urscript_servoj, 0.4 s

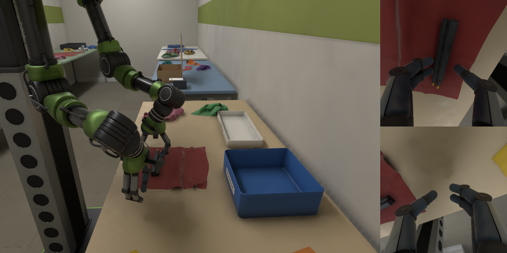R joints 44 -9 101 38 -107 73, 341 -382 72, 0 0 -100, -36 -93 -1, 23, tips 0 -21 146, 12 19 147, -12 20 147. L joints -44 19 65 31 -109 53, 364 -128 52, 0 0 -100, -100 -9 0, 39, tips 0 29 145, 12 -28 146, -12 -28 146. Torso joints 733. Base. Camera 455 -946 524, 5 91 -40, 100 -5 0
servoj([0.7725, -0.1491, 1.7641, 0.6699, -1.8603, 1.2807]) # right
rq_move(208) # right
set_thumb([0.000, -0.021, 0.146]) # right
set_index([0.012, 0.019, 0.147]) # right
set_middle([-0.012, 0.020, 0.147]) # right
servoj([-0.7698, 0.3233, 1.1366, 0.5417, -1.9076, 0.9248]) # left
rq_move(175) # left
set_thumb([0.000, 0.029, 0.145]) # left
set_index([0.012, -0.028, 0.146]) # left
set_middle([-0.012, -0.028, 0.146]) # left
set_torso([0.733])
set_base([0.000, 0.000, 0.0000])

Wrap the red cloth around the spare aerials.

servoj([0.7243, -0.2128, 1.8178, 0.6613, -1.8664, 1.2530]) # right
rq_move(209) # right
servoj([-0.7256, 0.1861, 1.3462, 0.6331, -1.8382, 1.1725]) # left
rq_move(176) # left
set_base([0.000, 0.000, 0.0001])
